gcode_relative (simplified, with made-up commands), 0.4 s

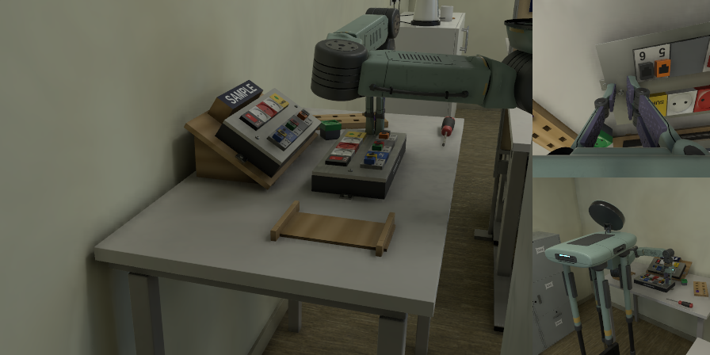R 509 -279 62, 0 0 -100, 31 95 0, 17. Base. Camera 495 1167 464, 18 -92 -35, -98 -19 -1

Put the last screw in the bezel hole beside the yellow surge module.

G91 G1 X0.1 Y-4.3 Z2.0 A0.0 B0.0 C42.3 S16.8
